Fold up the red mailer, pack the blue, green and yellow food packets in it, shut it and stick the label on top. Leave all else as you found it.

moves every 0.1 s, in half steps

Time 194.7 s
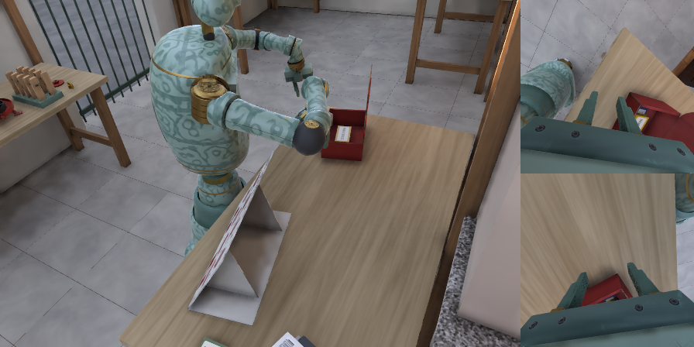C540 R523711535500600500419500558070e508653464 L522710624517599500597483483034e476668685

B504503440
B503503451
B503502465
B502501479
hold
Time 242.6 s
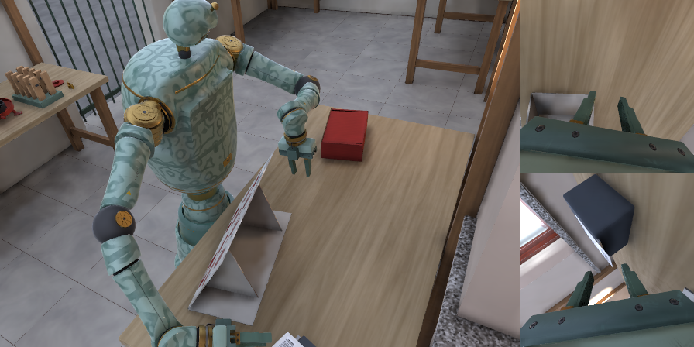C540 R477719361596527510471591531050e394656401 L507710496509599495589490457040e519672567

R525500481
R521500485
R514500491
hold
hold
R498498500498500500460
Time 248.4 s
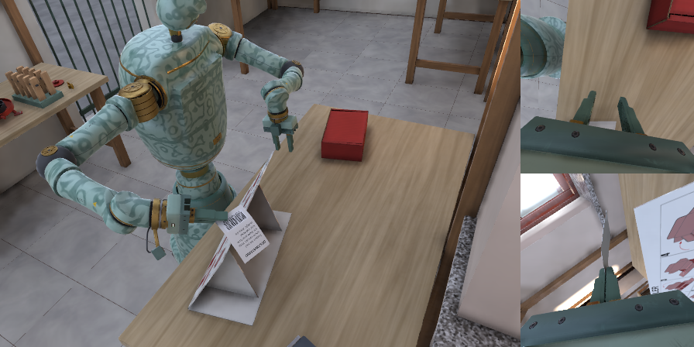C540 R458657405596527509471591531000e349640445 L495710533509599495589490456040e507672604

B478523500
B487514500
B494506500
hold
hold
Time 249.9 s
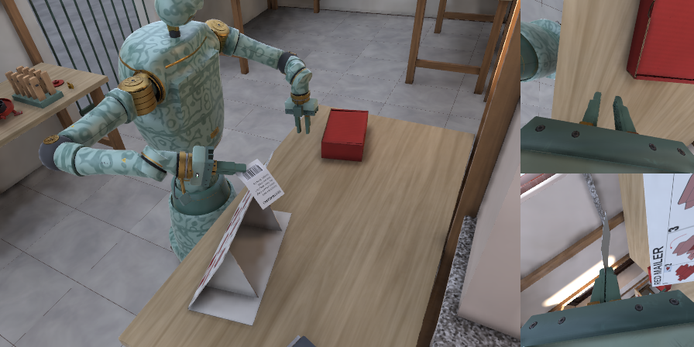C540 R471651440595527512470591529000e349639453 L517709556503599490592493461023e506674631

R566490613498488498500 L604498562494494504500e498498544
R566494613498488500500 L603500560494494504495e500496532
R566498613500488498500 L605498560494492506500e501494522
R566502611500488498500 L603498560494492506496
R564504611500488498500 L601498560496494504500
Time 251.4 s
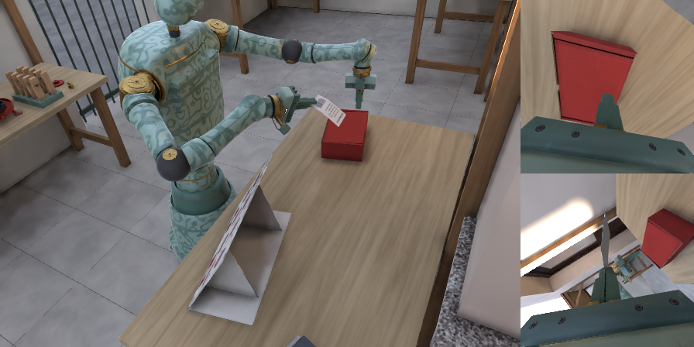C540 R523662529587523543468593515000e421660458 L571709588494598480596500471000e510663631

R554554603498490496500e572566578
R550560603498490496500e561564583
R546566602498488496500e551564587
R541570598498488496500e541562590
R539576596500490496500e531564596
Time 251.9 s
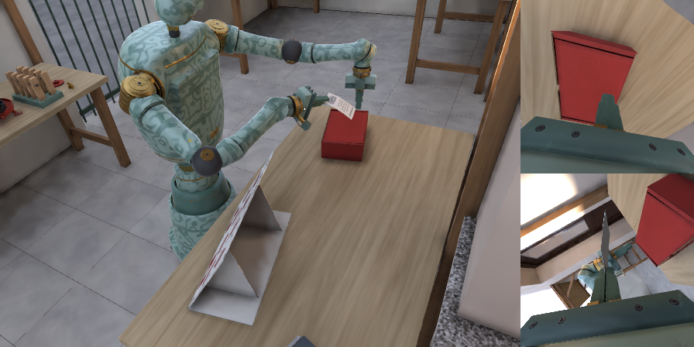C540 R537677557582521553469595510000e437676480 L571709588494598480596500471000e510663631

R535578594500492498500e522564603
R531582594500494498500e514562611
R529584593e505556620
R525582583e502540612
R515556553e502520572
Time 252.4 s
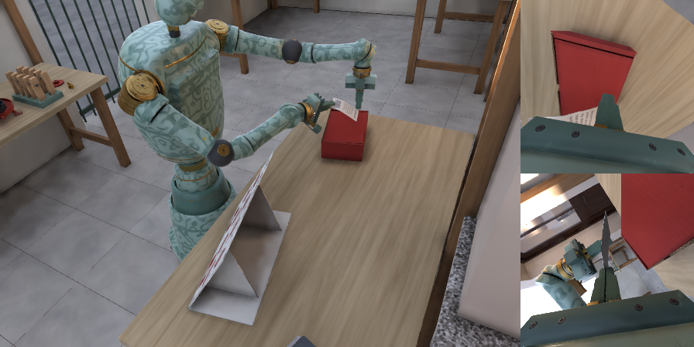C540 R546698582580519557471595509000e442690509 L571709588494598480596500471000e510663631

Re499508526
hold
hold
R498502498498500500500
hold
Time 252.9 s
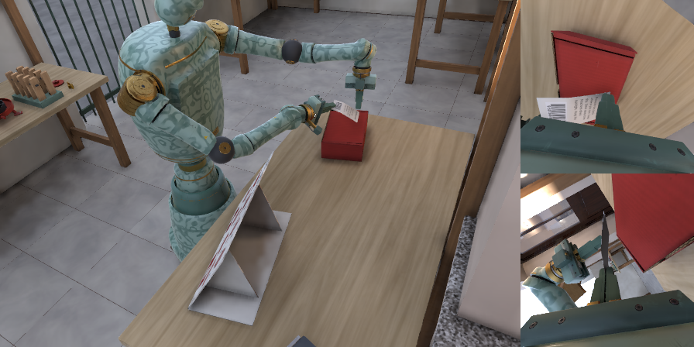C540 R546701584580520556470595509000e441691513 L571709588494598480596500471000e510663631

R504508498 L496500494
R510522495 L493500486
R510534497e503500512 L491504482
R508538498 L491508480
R502536498 L489510481
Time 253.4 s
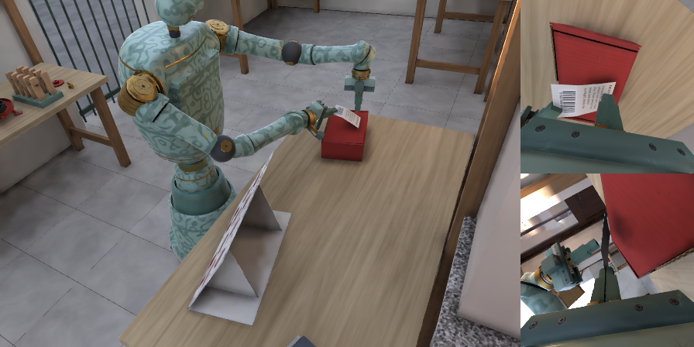C540 R548707583580520556470595509000e442690514 L569710585494598480596500471000e510665630

R498538498 L489510481
R496538500 L489514481
R498532500 L489520477
R500526500 L489526477
R500524500 L489532481
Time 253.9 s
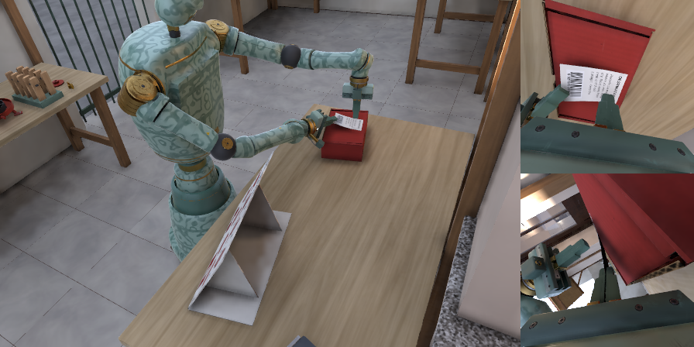C540 R548717583580520556471595509000e443690516 L567715579494598480596500471000e509667627

R500516500 L491532488
R500506500 L496528496
L498522500
R500500500 L500522500
L500516500
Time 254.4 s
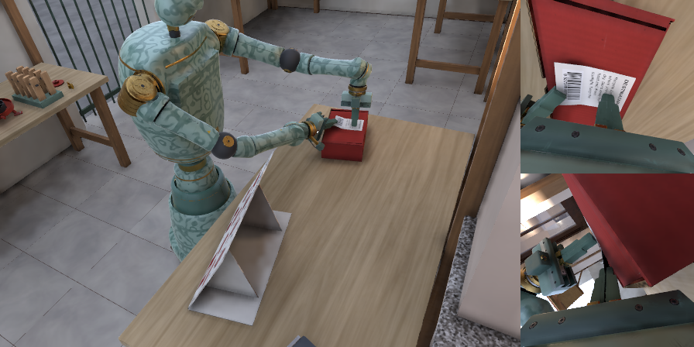C540 R548719583580520556471595509000e444689517 L566722577494598480596500471000e507670626

hold
hold
hold
R500496500500500502512
R498494500500500502513
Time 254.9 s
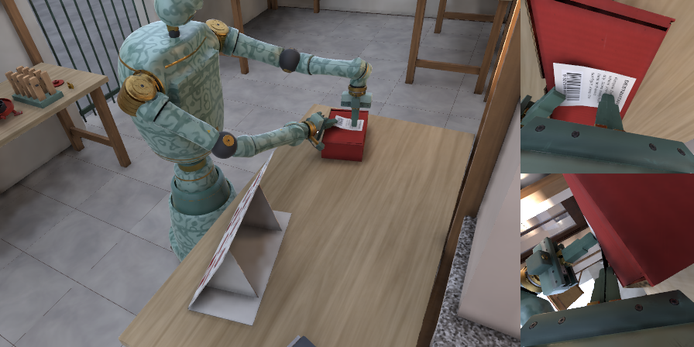C540 R548718583580520556470595509004e444689516 L566722577494598480596500471000e507670626

R490492497
R479492489
R473492475
R466492464
R465488450
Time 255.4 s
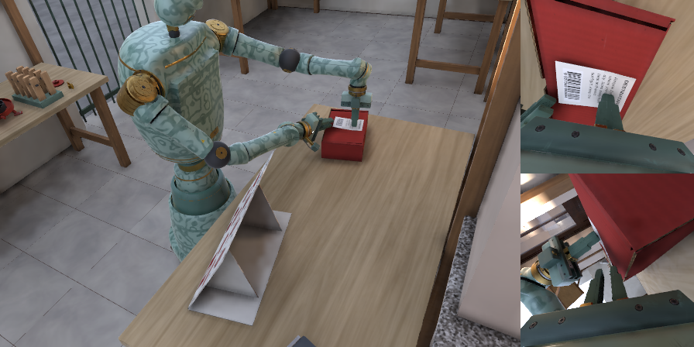C540 R542716578580520556470595509013e436696510 L566722577494598480596500471000e507670626

R469484440
R472482431e472498427
R476482427e476486423
R480480425e480478423
R482480429e480476429
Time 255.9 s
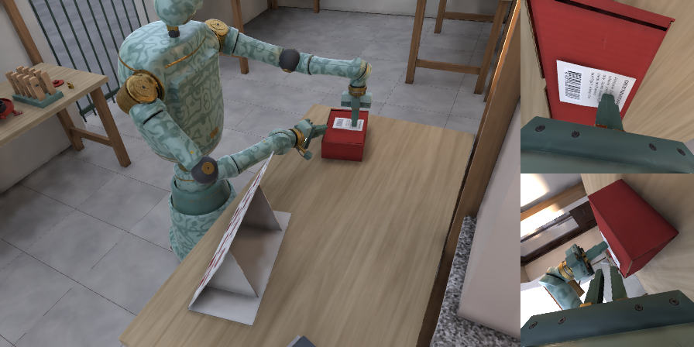C540 R535712560580520556470595509013e428696492 L566722577494598480596500471000e507670626

R489488455e487482455
Re497492482
R502500500
hold
hold
R500500500
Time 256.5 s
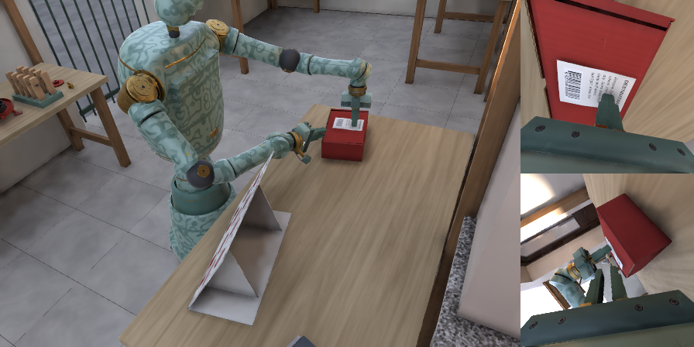C540 R533710555580520556470595509013e427693486 L566722577494598480596500471000e507670626

L498502502
L496486502
L478474507
L451468515
L445488517
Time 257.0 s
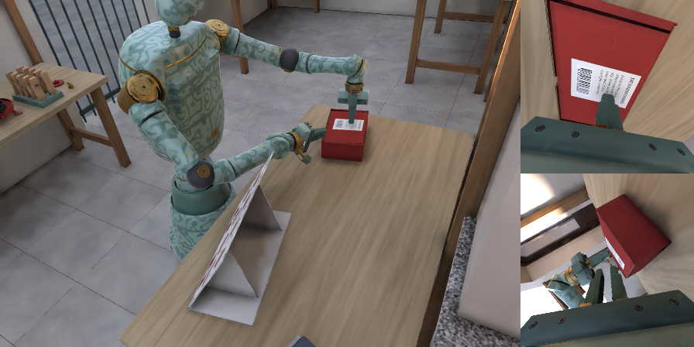C540 R533710554580520556470595509013e427694486 L561718579494598480596500471000e507673633

L466514510
L486528503
L496526500
L498518500
hold
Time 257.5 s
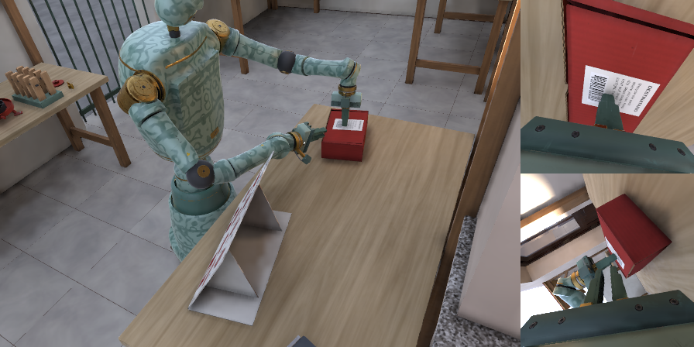C540 R533710554580520556470595509013e427694486 L557722580494598480596500471000e504677637

L498498500
L496482502
L478468507
L449468515
L443492517
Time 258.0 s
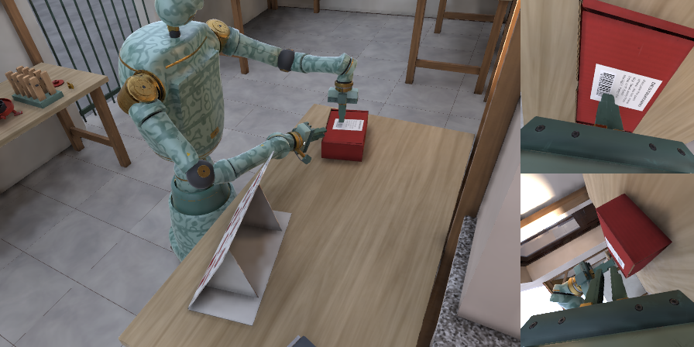C540 R533710554580520556470595509013e427694486 L552717581494598480596500471000e504676642

L464518510
L486530503
L496528500
L498520502
hold
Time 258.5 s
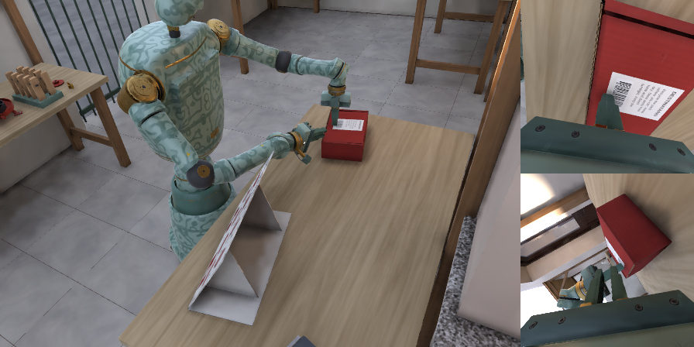C540 R533710554580520556470595509013e427694486 L547723583494598480596500471000e501680646

hold
hold
R496484492500500500509 L500488500
R491468484500500500519 L500470502500500500510
R487460481 L499450510500500500508
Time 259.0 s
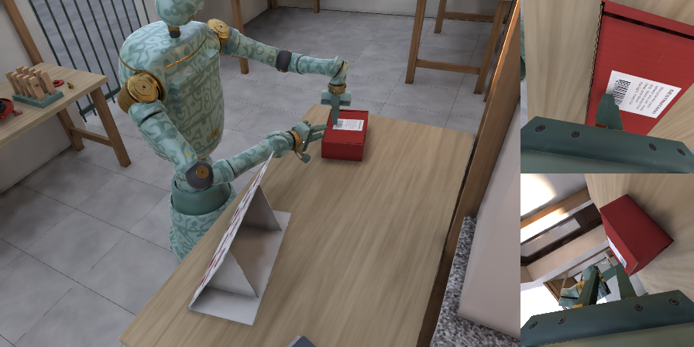C540 R532707553580520556470595509032e426693485 L547720583494598480596500471002e502678646

R487462481500500498510 L493446522500500500524
R487462483 L492442542
R487464483500500500508e493484476 L489442563500500500540
R489464485 L486440577500500500524
R489468485 L486444577
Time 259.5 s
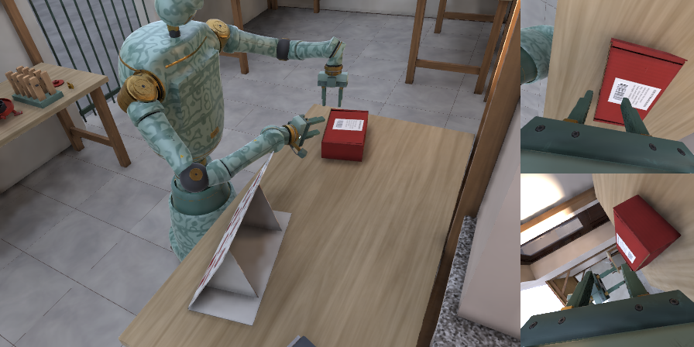C540 R529697548580520556470595509050e423690479 L545705595495598480596499472050e502670659

R494482492 L491464551500500502500
R498494498 L495486518
hold
hold
hold
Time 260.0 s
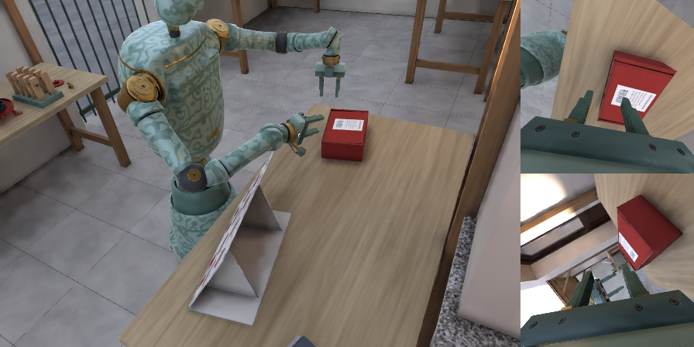C540 R528695547580520556470595509050e422690478 L544700602494598480596500472050e501667665

hold
L500500500
hold
hold
hold
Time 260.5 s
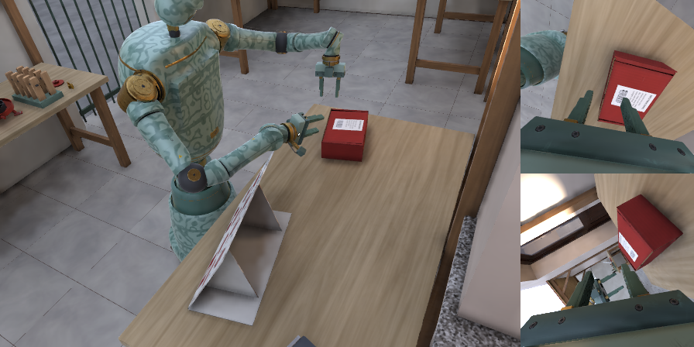C540 R528695547580520556470595509050e422690478 L544701602494598480596500472050e501667665

hold
hold
hold
hold
hold
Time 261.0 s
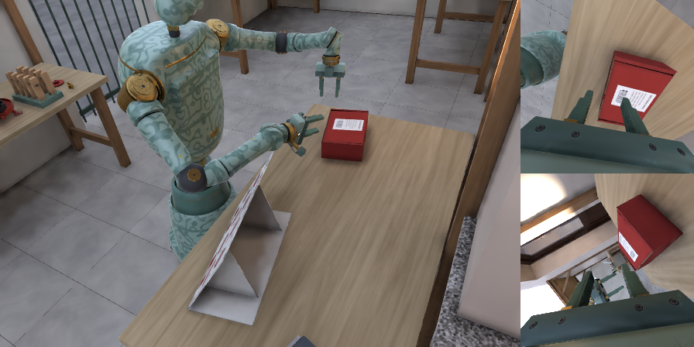C540 R528695547580520556470595509050e422690478 L544701602494598480596500472050e501667665

done
